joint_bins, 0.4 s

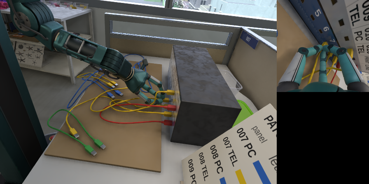R joints 9 3 73 46 -56 16, 550 5 53, 83 -5 -55, 23 -88 42, 3, tips 0 -10 152, 7 4 151, -10 6 153. Torso joints 762. Base. Camera 474 -535 442, -2 82 -57, 100 7 7

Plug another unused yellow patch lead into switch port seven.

127 132 124 127 128 130 0 128 125 130 132 130 131 124 130 131 128 128 128 128
